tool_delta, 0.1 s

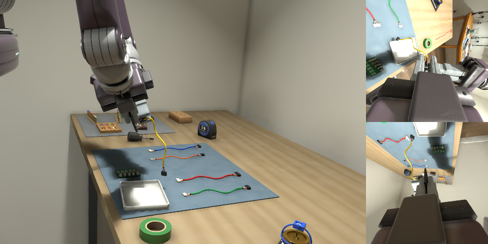R -105 194 770, 12 70 70, -93 34 -18, 8. L -78 201 806, 36 63 -68, -11 -70 -71, 17. Camera 387, 2 25 97, 100 -7 0

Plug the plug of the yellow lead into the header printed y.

R500500500500500500492 L502501492
